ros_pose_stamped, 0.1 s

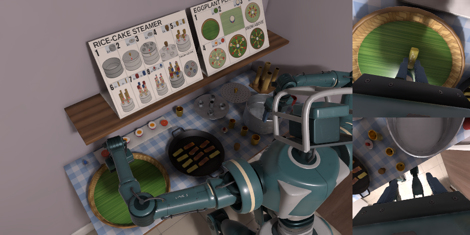R 335 -154 187, 0 0 -100, -4 -100 0, 76. L 383 566 50, 0 0 -100, 23 -97 0, 18. Base. Camera -276 567 1090, 63 -24 -74, -36 -93 0
right_pose: {position: {x: 0.3348, y: -0.1539, z: 0.1874}, orientation: {x: 1.000, y: -0.021, z: -0.002, w: 0.002}}
right_gripper: {position: 0.0760}
left_pose: {position: {x: 0.3831, y: 0.5663, z: 0.0505}, orientation: {x: -0.993, y: -0.114, z: 0.000, w: 0.000}}
left_gripper: {position: 0.0180}
base: {forward: 0.0000, left: 0.0000, turn_left: 0.000}

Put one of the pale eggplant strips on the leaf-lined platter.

right_pose: {position: {x: 0.3347, y: -0.1540, z: 0.1874}, orientation: {x: 1.000, y: -0.021, z: -0.002, w: 0.002}}
left_pose: {position: {x: 0.3811, y: 0.5778, z: 0.0425}, orientation: {x: -0.992, y: -0.127, z: 0.000, w: 0.000}}
left_gripper: {position: 0.0155}
base: {forward: 0.0001, left: 0.0000, turn_left: 0.000}
